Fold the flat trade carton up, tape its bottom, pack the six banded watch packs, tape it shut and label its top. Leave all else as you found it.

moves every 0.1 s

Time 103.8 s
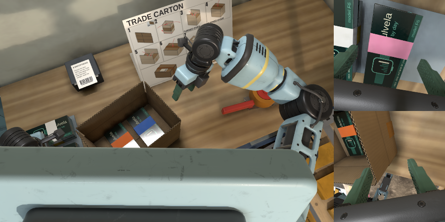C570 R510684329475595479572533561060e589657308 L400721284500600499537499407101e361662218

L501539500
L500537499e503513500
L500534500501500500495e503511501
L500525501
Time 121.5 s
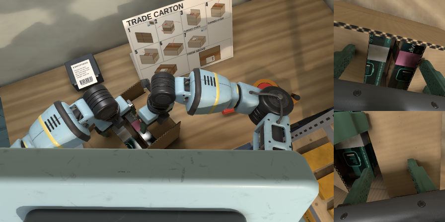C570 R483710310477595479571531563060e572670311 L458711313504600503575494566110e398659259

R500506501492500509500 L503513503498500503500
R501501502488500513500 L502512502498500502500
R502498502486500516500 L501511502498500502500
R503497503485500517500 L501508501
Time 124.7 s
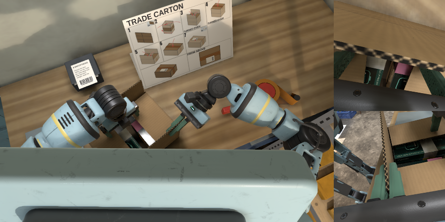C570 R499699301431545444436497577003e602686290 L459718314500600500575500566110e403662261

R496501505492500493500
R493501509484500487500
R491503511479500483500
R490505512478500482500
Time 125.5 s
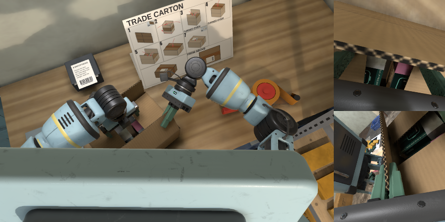C570 R493702308450536421450562560003e580687302 L459718314500600500575500566110e403662261

R496507505488500490500
R498503502
hold
R498502502502500502540
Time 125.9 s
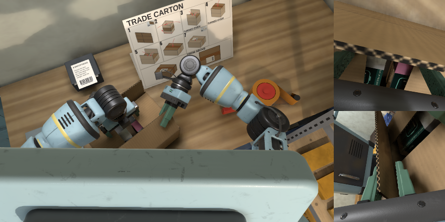C570 R492704310453532418455572553022e575687303 L459718314500600500575500566110e403662261

R492508510511500510540
R486511517521500518527
R488506514526500522500
R493499508528500523500e518501493
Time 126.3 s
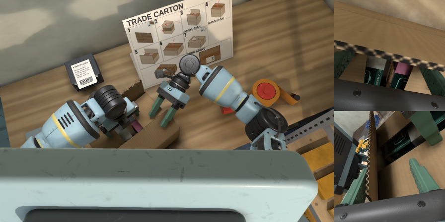C570 R488706314445540427442544568065e575689303 L459718314500600500575500566110e403662261

R496500506526500521500
R495504506523500519500
R495510506519501515500
R496513505515501512500 L499499501
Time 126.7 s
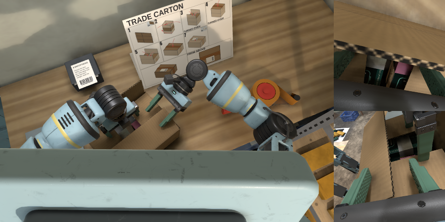C570 R486706316433545441435503576064e582691299 L459718314500600500575500566110e403662261

R498512503512500510500 L496479500503506499500
R499510501510500508500 L492457500507512498500e481476494
R500507500508501505500 L489448499509514497500e476472491
R500505500506501503460 L486452497509515497470e475477488
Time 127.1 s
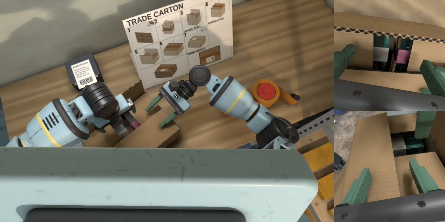C570 R486709317427544447436485576064e584693296 L457705314502600507582495557110e397654259

R502505499503500502460 L484466497512521497500
R502503498502500501460 L483479498516528496500
R504504495501500500460 L480488496518531495500
R505504493 L478490495518531494500
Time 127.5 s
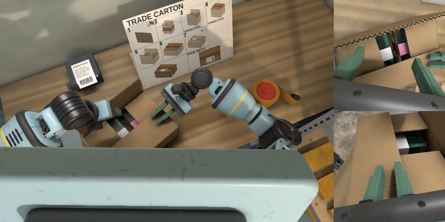C570 R487710316426544449437481575011e586694295 L449691312516595527597479516080e382652248

R507504492 L478492494518531494500
R507504492 L477492494518531495500e467512460
R506506493 L477492493518531495500e472511460
R504507495 L477492493518531495500
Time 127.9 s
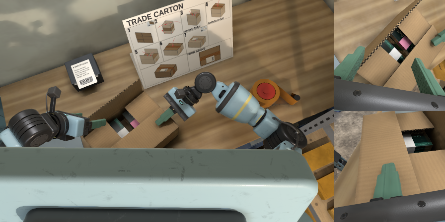C570 R489711313426544449437480575000e590694292 L439687309540583539590474464080e367658231

R503508497 L480494493518532495500
R502508497 L485498493518532495500
R502507498 L494507497518530495500
L503519500517528495500
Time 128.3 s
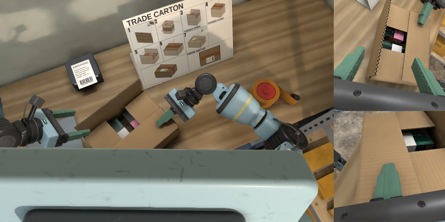C570 R489712313426544450437480575000e590694292 L432687306563569535561484422080e363666220

L513530504517527495500
L519533505515525496500
L521521495509516498500
L519506484e498504495
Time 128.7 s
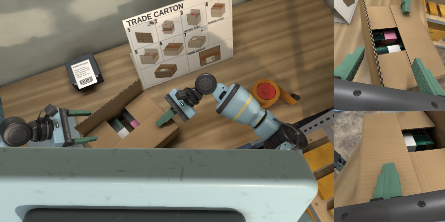C570 R489712313425543449437480575000e590694292 L440699306578558524530499405080e368678223

L517505480e494500489
L516512480
L514518483
L513524484
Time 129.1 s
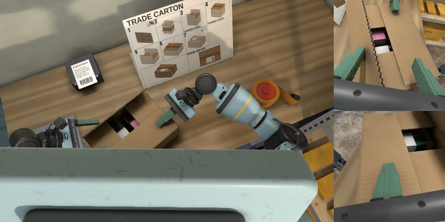C570 R489712313425543449437480575000e590694292 L446702299578558525530501405081e366679218

L512526486498501500500
L511528488
L508528491496501499500
L505528494495501498500
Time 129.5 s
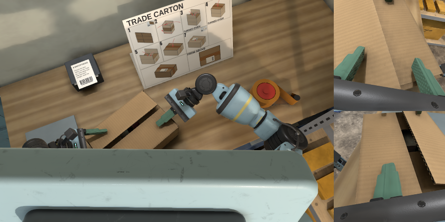C570 R490712312425543449437480575000e590695292 L450711294578557525530500405080e367684215

L503526496
L501523498
L500523498
hold
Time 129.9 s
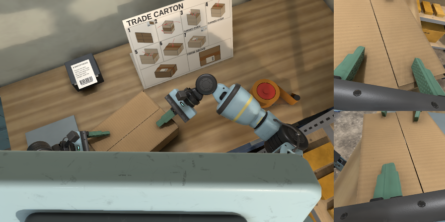C570 R490712312425544450437480575000e590694292 L451714294581554524529499404080e368687214

hold
hold
R506505504 L504523503e503501508
R512505509 L510523508
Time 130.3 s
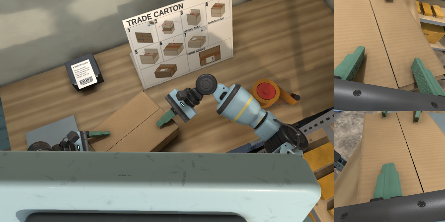C570 R490712312425543449437480575000e590695292 L451714294581553525529499404080e368687215

R518505516 L515523512495499505500
R523506521 L518523514
R525506523501499498500e506490503 L519523515
R524506523 L518523515
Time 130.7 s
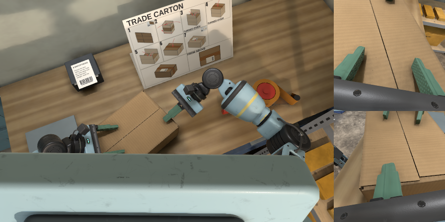C570 R497711317426542448436480574000e592693292 L459714300581553525530499405080e373688222

R521506521 L516523513
R518506518 L513523510495499504500
R508500510 L507523505
hold
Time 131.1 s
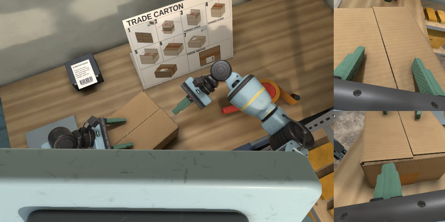C570 R504713324426544448436480574000e593691293 L465714305581553526531499405080e377689228

R499500501
hold
hold
hold
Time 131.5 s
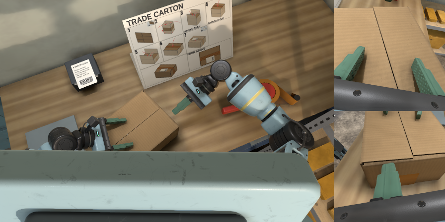C570 R504713324427544448436480574000e593691293 L465714306581553526531499405080e377689228

R499501502
R498502503
hold
hold
hold
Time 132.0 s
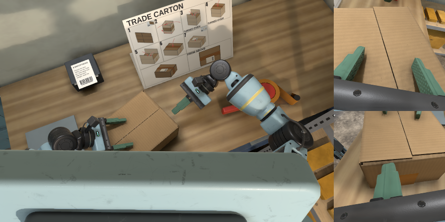C570 R503713324427544448436480574000e592691293 L465714306581553526531499405080e377689228

R513487506504495491540 L493515492
R527476508508490481540 L487508487
R537481497509486475540 L481506483
R543496483506485472540 L479506481
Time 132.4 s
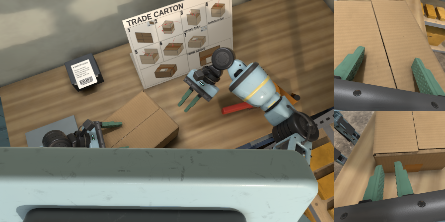C570 R513707325446564445423490564026e594682298 L460714301580555525531498405080e373688223

R548503488503490470540e510477505 L477507479e484493479
R550507502501496469529e508472506 L478507481
R552510514500503468500e505469508 L486507488
R553511522500509468500e504470507
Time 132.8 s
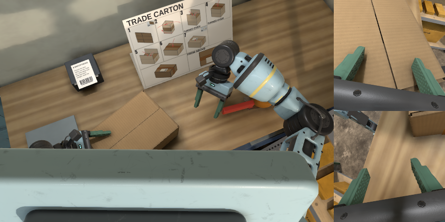C570 R534709324484582444423525558070e598670300 L452714294579556525531498405080e367685215

R553512525506513471500e508473502 L499507499
R552512527513515476500e515479494
R550512528518516485500
R547513528521516494500
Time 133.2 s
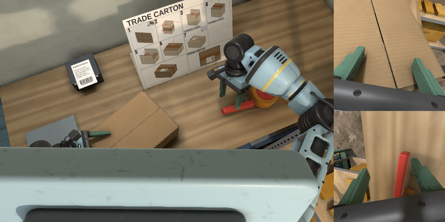C570 R557714336503591460450536578070e604661298 L451714294579556524531498405080e367685215

R547512528522514498500
R547511528521512499500
R547511528520511499500
R543509527518509499500
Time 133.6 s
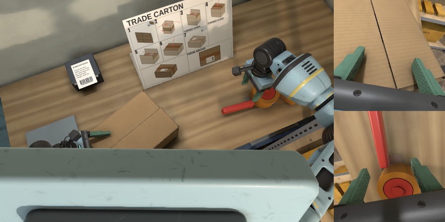C570 R575718346500599486466513593070e616658287 L452714294579556524531498405080e367685215

R527506517511505499500
hold
R500501501501500500500
hold
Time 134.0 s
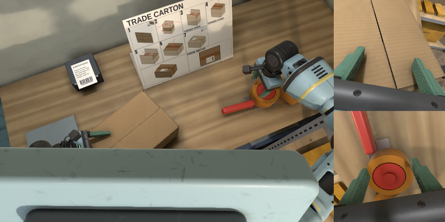C570 R585720352500600500472500596070e619657283 L452714294579556524531498405080e367685215

hold
hold
R499501500
R498501499
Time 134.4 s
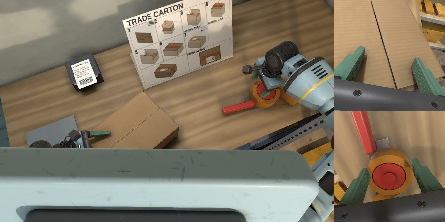C570 R584720352500600500472500596070e619657283 L452714294579556524531498405080e367685215

hold
R500501499
hold
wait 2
L500507500
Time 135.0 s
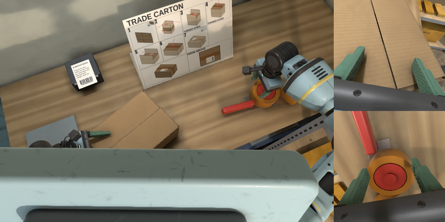C570 R584720351500600500472500596070e619657283 L452714294579556524531498405080e367685215

L501507501 B499502500
L503507503 B498506499
L505507504 B498509498
L506507505 B497510498
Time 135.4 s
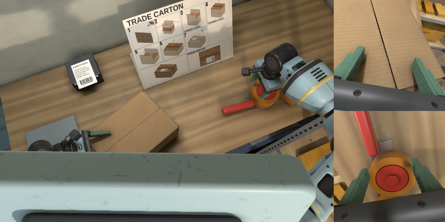C570 R583720350500600500472500596070e618657281 L452714294579556524531498405080e367686216

L507507507 B496512498
L509507508498499502500 B496513498
L509507508 B496514498
L508507508 B496514498
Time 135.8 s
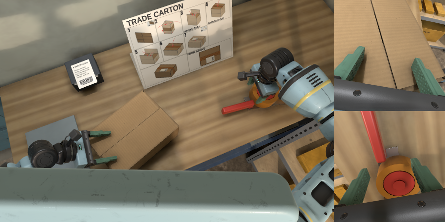C570 R580720346500600500473500596070e614657277 L452714294579556524531498405080e365686217

L508507508 B496513498
L507507507 B496512498
L507507506498499501500 B497510498
L506507505 B497508498
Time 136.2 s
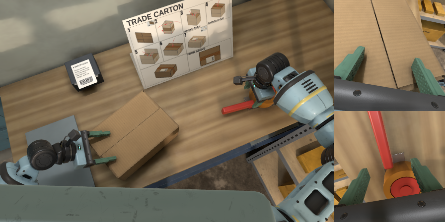C570 R576720342500600500474500596070e610657273 L451714294579556524531497405080e363687218

L504507504 B498506499
hold
hold
hold
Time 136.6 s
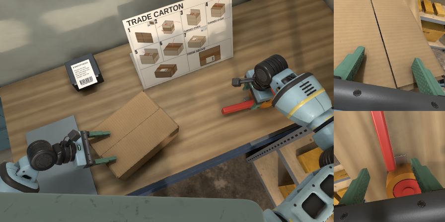C570 R575720340500600500474500597070e609657272 L451714294579556524531497405080e363687218

L500507500
hold
hold
R501518500 L500500501500500500500
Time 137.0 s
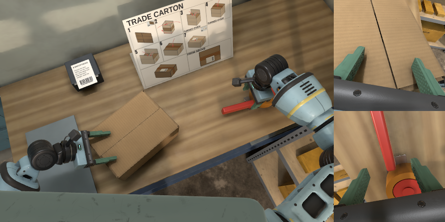C570 R575720340500600500474500597070e609657272 L451714294579556524531497405080e363687218

R503535499500499500472 L500500501
R503540499
R502535499 L499504500
R501528499
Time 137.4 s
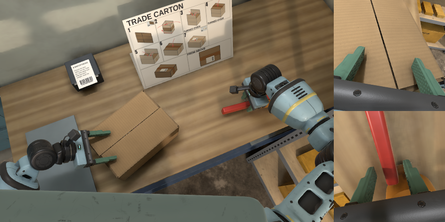C570 R576735340500600500473500596041e608661272 L452713294580555524531498405080e363687218

R500520500500500500460
R501511500500500500460
R500504500500500500472
hold
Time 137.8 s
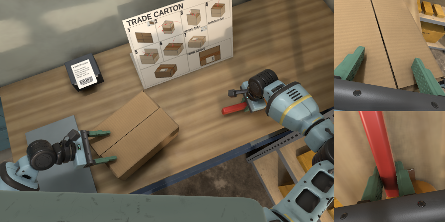C570 R576740340500600500473500596022e607662273 L452713294580555524531498405080e363687218

R500498500
R499479500
R497457502502500500500
R493451507517501499500
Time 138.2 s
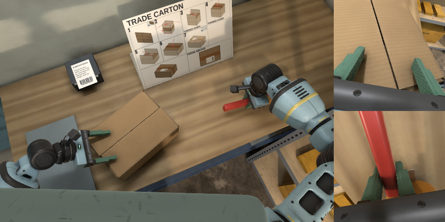C570 R575729341499600504473496596022e608660272 L452713294580555524531498405080e363687218

R487458511530503499500
R480468512533505503500
R476474512530505508500
R473478511527504512500
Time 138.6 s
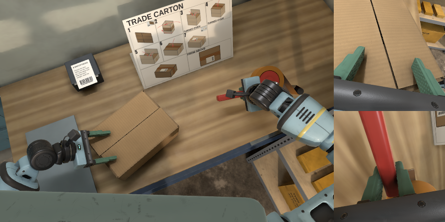C570 R567716346494587548483451586022e616652261 L452713294580555524531498405080e363687218

R472478510524503515500
R471478509521503518500
R471478509518502520500
R470478508514501521500
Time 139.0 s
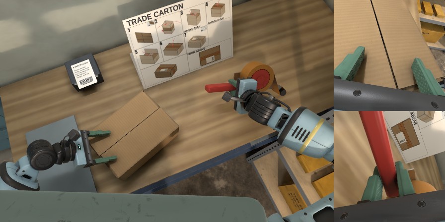C570 R554707349474565571504427568022e618649256 L452713294580555524531498405080e363687218

R471478507511500521500
R471478506509499521500
R472478506507500521500
R472479505504500521500
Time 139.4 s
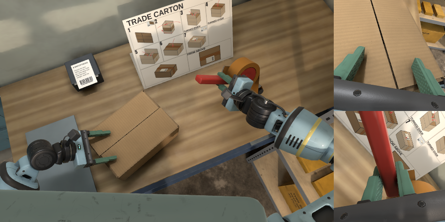C570 R541698352456545578529425560022e618649257 L452713294580555524531498405080e363687218

R472479505502500521500
R472479505501500521500
R473479505500501521500
R474480505498502521500
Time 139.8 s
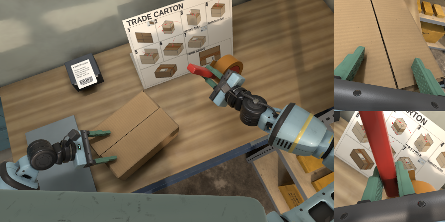C570 R529689354444528578552439560022e616652261 L452713294580555524531498405080e363687218

R475481505497503521500
R476482504497503522500
R477484501496503523500e491511512
R475486498494502524500e491511512
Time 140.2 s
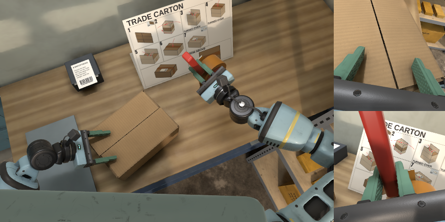C570 R519681355440513579572465560022e613657266 L452713294580555524531498405080e363687218

R472487495493500526500e489516512
R472494488491498526500e491518508
R475501482490496524500e493517504
R479502482493497515500e495513503
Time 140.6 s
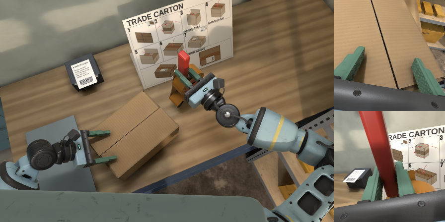C570 R507680349434501576576502566022e609664269 L452713294580555524531498405080e363687218

R484500486e495507504
R491500493e497502503
hold
R500500500
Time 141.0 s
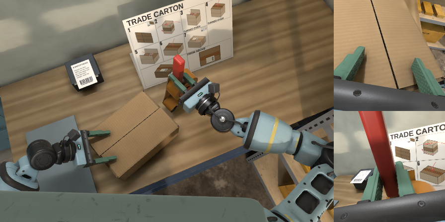C570 R504680347434501575575504566022e608666270 L452713294580555524531498405080e363687218

hold
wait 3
R501498500
hold
hold
